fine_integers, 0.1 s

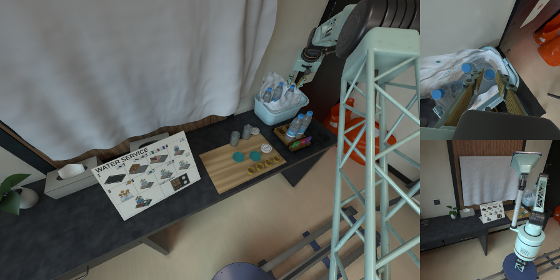R 1181 203 229, 38 6 -92, 17 -99 0, 43. Base. Camera 50 246 819, 58 30 -76, 46 -89 0
118105,20315,22863,-30415,-2639,-6055,4258,0,0,0

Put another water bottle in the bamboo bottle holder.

118194,20360,22363,-30408,-2668,-6086,4274,7,-1,2
